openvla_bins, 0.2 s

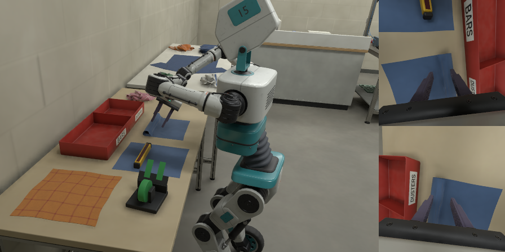R -146 -79 1841, -46 78 43, 88 48 7, 53. L -166 -22 1715, -46 78 43, -88 -48 -7, 53. Base. Camera 770, 5 -91 -42

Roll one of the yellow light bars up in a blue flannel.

124 127 129 123 139 103 105 124 127 128 123 139 103 105 128 128 128
